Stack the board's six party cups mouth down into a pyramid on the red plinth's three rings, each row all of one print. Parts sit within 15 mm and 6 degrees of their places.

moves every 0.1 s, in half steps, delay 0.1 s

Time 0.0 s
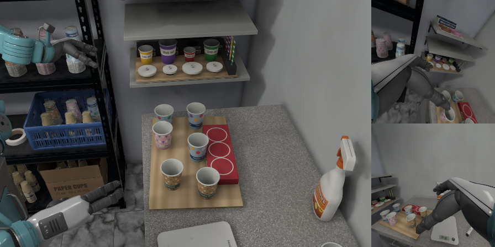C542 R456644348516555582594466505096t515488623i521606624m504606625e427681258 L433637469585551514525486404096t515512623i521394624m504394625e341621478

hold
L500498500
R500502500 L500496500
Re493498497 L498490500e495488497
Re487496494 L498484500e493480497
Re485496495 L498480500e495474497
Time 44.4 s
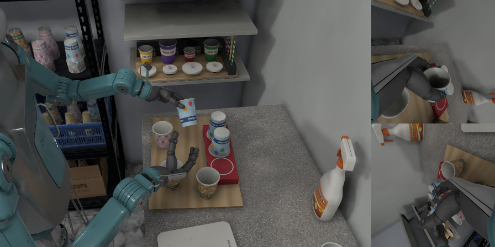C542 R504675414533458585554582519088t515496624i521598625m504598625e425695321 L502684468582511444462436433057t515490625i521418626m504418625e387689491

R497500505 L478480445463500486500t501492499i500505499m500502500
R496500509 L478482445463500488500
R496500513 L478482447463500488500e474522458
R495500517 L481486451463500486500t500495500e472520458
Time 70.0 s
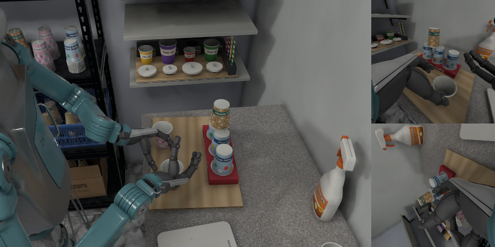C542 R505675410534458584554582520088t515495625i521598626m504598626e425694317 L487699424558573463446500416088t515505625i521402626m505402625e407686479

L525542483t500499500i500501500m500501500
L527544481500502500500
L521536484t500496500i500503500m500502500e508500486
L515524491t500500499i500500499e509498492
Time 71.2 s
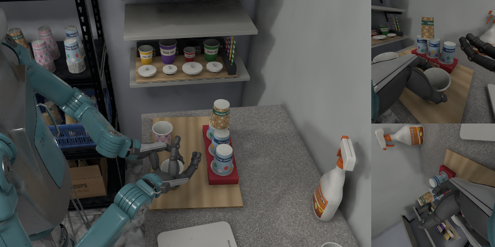C542 R505675410534458584554582520088t515495625i521598626m504598626e425694317 L493711420558573463446500416064t515494625i521414626m504414625e408687474

Lt500497500i500504500m500504500
L500494500t500501500i500501500m500501500
L500486500498500500500t500497500i500504500m500502500
L500474500492498499500t500494500i500504500
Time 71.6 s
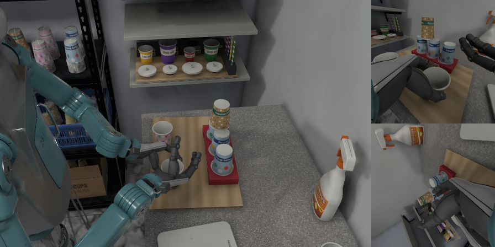C542 R505675410534458584554582520088t515495625i521598626m504598626e425694317 L493710420558573463446500416061t515492625i521416626m504416626e408687474

L500466502485496497500m500502500
L499464508475496495500t500493499i500505499m500504499
L498464513466496492500e480504524
L497466517462494493500t501493500i500505500m500504500e476504527
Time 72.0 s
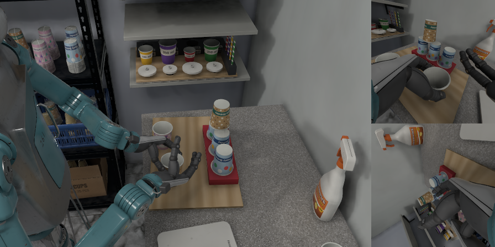C542 R505675410534458584554582520088t515495625i521598626m504598626e425694317 L494703420561565454448490415058t515490624i521418625m504418625e407687475

L497466519462494493500t501492500i500505500m500504500
L500468520462494493500t500494500i500504500m500503500
L500470524462494493500t500496500i500503500
L499472527462494491500t500497500i500502500m500502500
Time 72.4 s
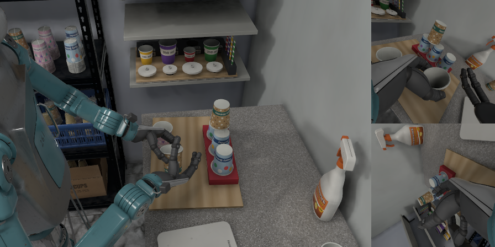C542 R505675410534458584554582520088t515495625i521598626m504598626e425694317 L493694425567544440450466420056t515490624i521419625m504419625e400689481

L497474527462494491500t500498500i500501500m500501500e468504526
L499474527462494493500t500499500e470502524
L499474529462494493500e471504520
L499476529462494493500t500499500i500501500
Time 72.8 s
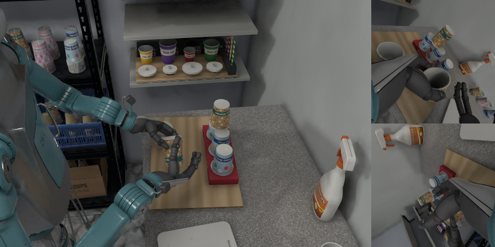C542 R505675410534458584554582520088t515495625i521598626m504598626e425694317 L493688430571525434451450428057t515491624i521419625m504419626e395689485

L499476527462496493500
R499500504 L499478527462496493500t500497500e460516491
R498500509 L499480527462494493500t500496500e458520479
R493500518 L499482527462494493500t500495500i500502500e460522469
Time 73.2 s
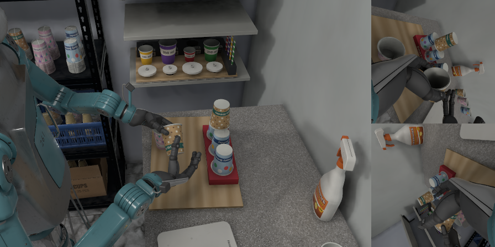C542 R505675410534458584554582520088t515495625i521598626m504598626e424694318 L493683435574502433450434443057t515491624i521419625m504419626e388691486

R492500524 L498482525462494491500m500502500e464520470
R489500530 L498486523462494493500e467520463
R490500532 L500486520462494493500t500496500e471516465
R489500530 L499488518462492493500t500497500e477510472
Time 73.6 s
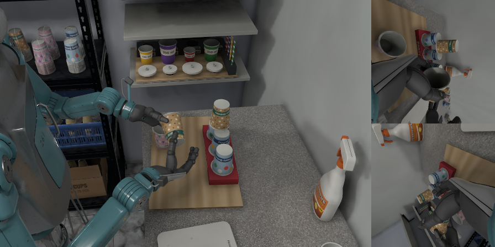C542 R503675416534458584554582520088t515495625i521598626m504598626e423696325 L493678441576477440448423464057t515491624i521419625m504419626e379696478

R491500526 L499490514464492492500i500501500e478510471
R493500518 L500492512470494493500t500498500e485508474
R496500511 L501494508479498496500e491506483
L501498504489498498500e495502493
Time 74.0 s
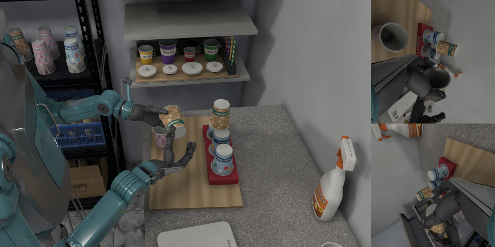C542 R501675420534458584554582520088t515495625i521598626m504598626e422697329 L493675444577462449446419478057t515491624i521419625m504419626e376698474

L500500502496500499500
hold
hold
R496500513t500502500i500498500m500498500
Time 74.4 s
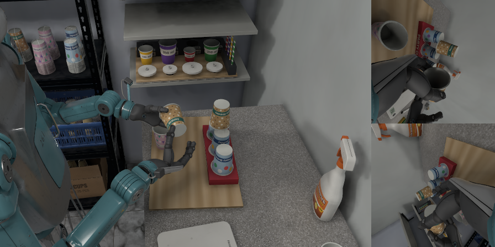C542 R501675421534458584554582520088t515495625i521598626m504598626e422698329 L493675445577460450445418481057t515491624i521419625m504419626e375698474

R491500526t500508500i500493500m500492500
R485500539498502500500t500511500i500489500m500489500
R484500544t500510500i500490500m500488500 Lt500497500
R486500537t500510500i500490500m500488500
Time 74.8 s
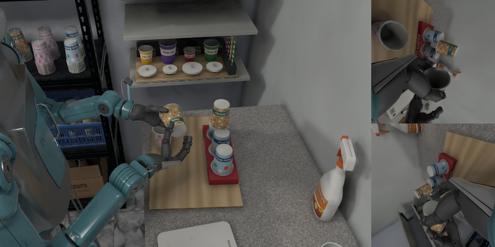C542 R499675428535458584554582518067t515506625i521587626m504588626e418699338 L493675445577460450445419481057t515491624i521419625m504419626e375698474

R491500526t500510500i500490500m500494500e496502523
R495498515i500496500m500495500e500500510 L500500498
R497500507t500502500i500496500m500496500
Rt500498500i500499500m500499500
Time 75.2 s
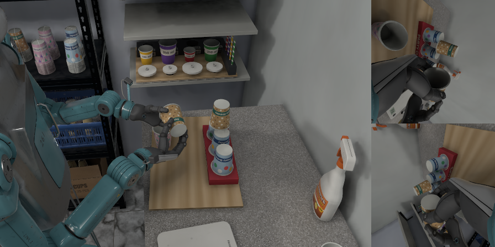C542 R497675432535458584554582518051t515514625i521580626m504581626e418699341 L493675444577460450445419481057t515491624i521419625m504419626e375698474

Rt500502499i500497499m500499499
Rt500508499i500495499m500499499 L500500500
Rt500507499m500498499
Rt501507500i500494500m500496500 Lt500498500m500501500
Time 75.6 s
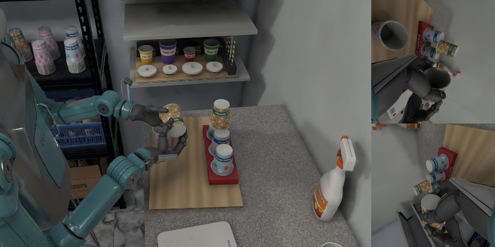C542 R497675432534458584554582518048t515514624i521576625m504579625e418699341 L493675444577460450445419481057t515491624i521419625m504419626e375698474

Lt500499500
R502500498t501508500m500496500 L502500498t500501500i500499500m500499500
Lt500502500i500498500m500498500
Rt500506499i500497499 Lt500502500i500497500m500497500
Rt500504499m500498499 Lt500503500i500497500m500497500
Rt500503500i500498500m500498500 Lt500507500i500492500m500491500
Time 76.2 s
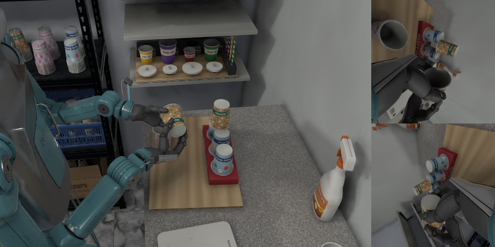C542 R497675431535458584554582518047t515515625i521576626m504578625e418699341 L493675444577460450445419481060t515492624i521417625m504417626e375698474

R502500498t500502500i499499500m500499500 L497500505t500512500i500487500m500486500
R503500493498500498500t500504500 L494500513i500488500m500488500
R505498485493500495500t500504500 L492500524
R509496480486498492500 L488498537t500501500
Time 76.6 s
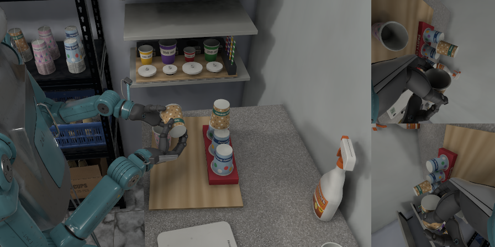C542 R498675431534459585555582517048t515514625i521576625m504578625e419699339 L492675446577460450445418481086t515504625i521403626m504403626e374697476

R513494481475496488500 L481492552498498500500
R520494486469496485500 L475488566498496500500e470490534
R525490493467496484500i500498500 L476486569498494498500e469492528
R528488499465496484500 L478486567498496498500e469488532
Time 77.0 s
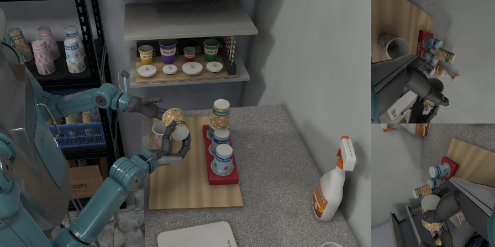C542 R501674427529473592562579504048t515514625i521576625m504578625e428697335 L488673458578460452446418480088t515505625i521402626m504402626e369695483

R531486502465496484500i500497500m500498500 L479486561498496498500e472484538
R536486506464496482500 L480488557496496499500e473482540
R538486509466496482500 L481488550496496499500e476482537
R539486511467496484500i500498499 L484488544
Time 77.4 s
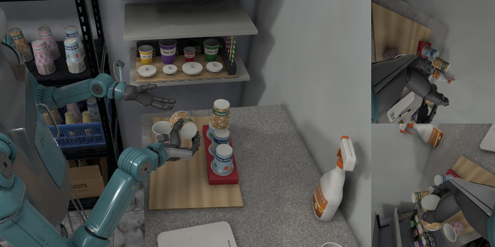C542 R507672428524491597570570489048t515514625i521576626m504578626e438694335 L484671469579458455446418481088t515505625i521402626m504402626e364692490

R539484513465496484500t499503500i500499500 L488492533500498500500
R539484515465496484500t499502500e566460516 L493494526500498498500
R542486517465494484500t499504499 L496498513
R542488519465494484500t500504499 L499500504
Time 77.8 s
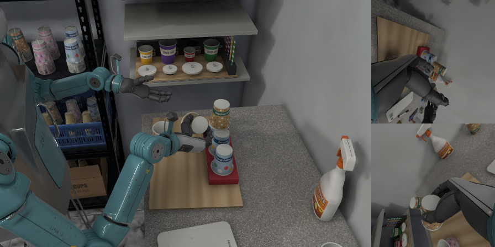C542 R516670431521516596580554473049t515513625i521576626m504578626e455685339 L481669477579457457445419481088t515505625i521402626m504402626e360689496

R540488521467496484500
R538488521467496484500t500503500
R538490519464496482500
R536492520464496482500 L500500500
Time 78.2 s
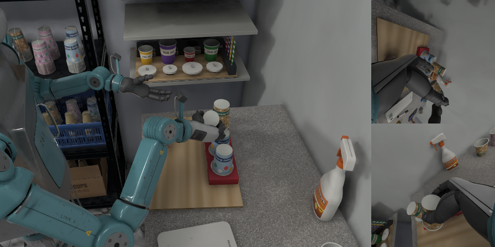C542 R525668435521537590586536465049t514514624i521576626m504578626e464676345 L481669477579457457445419481088t515505625i521402626m504402626e360689496

R534496520467496484500
R532500519467496484500
R528506517467496484500e527462524
R523508516467496484500
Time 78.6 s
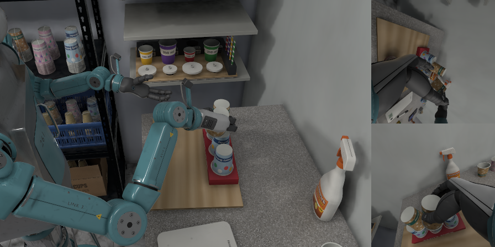C542 R531668439524554581590518461049t514513624i521576626m504578626e469671350 L481669477579457457445419481088t515505625i521402626m504402626e360689496

R519514513473496487500
R514520510480498491500
R507530505489498494500
R502536502t501503500
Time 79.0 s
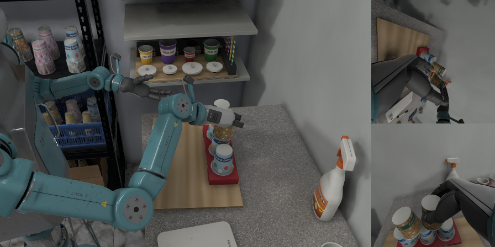C542 R535672441528567569592502462049t514513624i521576626m504578626e472665354 L481669477579457457445419481088t515505625i521402626m504402626e360689496

R500534500500500500500
R500524500
R498516500t500504499
R500510500
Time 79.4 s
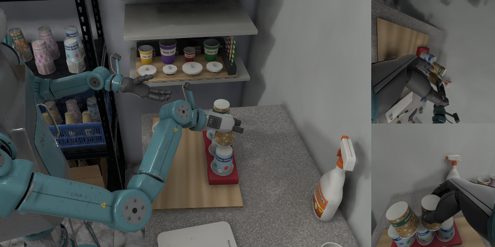C542 R536679441528568568593500462049t515513624i521576626m504578626e470668354 L481669477579457457445419481088t515505625i521402626m504402626e360689496

R500506500
Rt499504500i500498499
hold
hold
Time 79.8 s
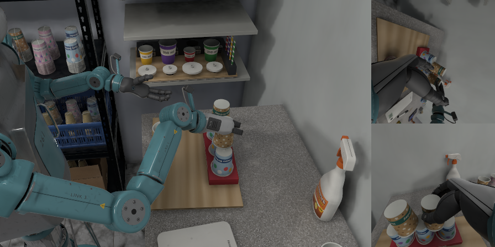C542 R536680441528568568593500462049t515514624i521576626m504578626e470669354 L481669477579457457445419481088t515505625i521402626m504402626e360689496

R500502500t500502500i500499500m500499500
Rt501500500i500500501m500499500
Rt500499500i500501501m500501500
Rt500498500i500502500m500502500
Rt500498500i500503500m500503500
Rt500497500i500503500m500503500
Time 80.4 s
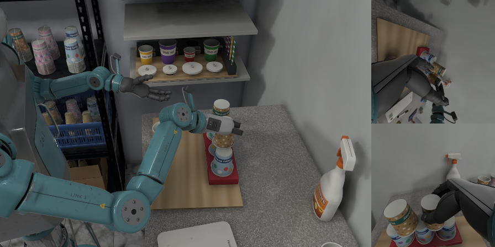C542 R536680441528568568593500462052t515512624i521577626m504580626e470669354 L481669477579457457445419481088t515505625i521402626m504402626e360689496

R500494498t500492500i500510500m500508500
R499486494t500488500i500515500m500513500
R496472489t500485500i500517499m500515499
R491464485t500491500
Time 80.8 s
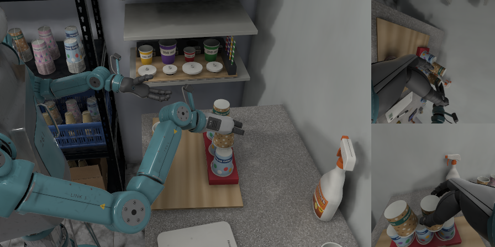C542 R535677440528568568593500462079t515499624i521593626m504593626e470668353 L481669477579457457445419481088t515505625i521402626m504402626e360689496

R479464484e509492482
R462470483500498500500i500501500
R446480485
R437492491498496500500
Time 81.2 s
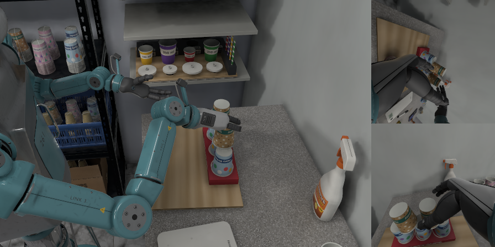C542 R529671437528568568593500463088t515495624i521598625m504598625e471668350 L481669477579457457445419481088t515505625i521402626m504402626e360689496

R429504503498494500500
R425516514498494502500
R423528524498494502500e481522508
R422540531498492500500e478522512
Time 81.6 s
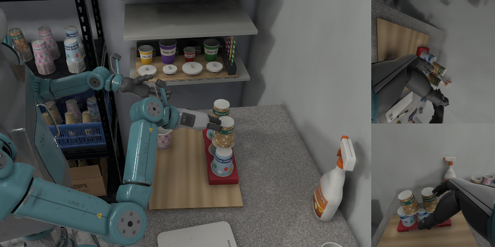C542 R512674439524569569594500467088t515495624i521598625m504598625e467673349 L481669477579457457445419481088t515505625i521402626m504402626e360689496

R423548536498492500500e473528517
R424554540498492500500e470530524
R427556544498494500500e468528526
R433558543498494502500
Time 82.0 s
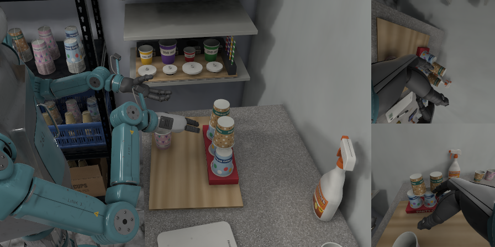C542 R496685447521570569596499471088t515495624i521598625m504598625e461679353 L481669477579457457445419481088t515505625i521402626m504402626e360689496

R441556541498494502500
R446552538498496500500
R455544533500496500500
R466538525
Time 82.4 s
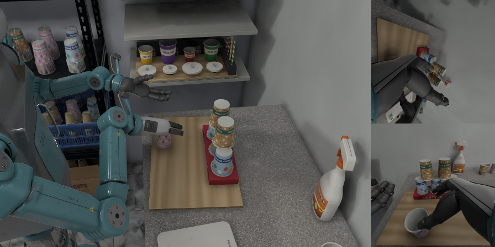C542 R485695454518570569597500474088t515495624i521598625m504598625e455683358 L481669477579457457445419481088t515505625i521402626m504402626e360689496

R482526513
R495512505
R500504500498500500500
hold
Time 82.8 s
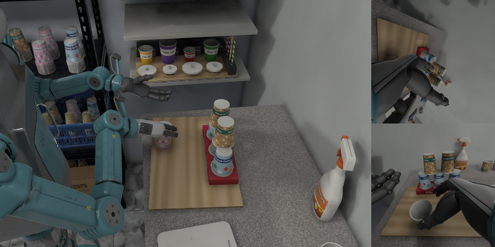C542 R482699457518570569597500475088t515495624i521598625m504598625e452685360 L481669477579457457445419481088t515505625i521402626m504402626e360689496

hold
R504514509t500503500i500496500m501496500e503496504
R506530519t500503501i500497501m501498501e500496510
R507542529t500507501i500495501m500497501
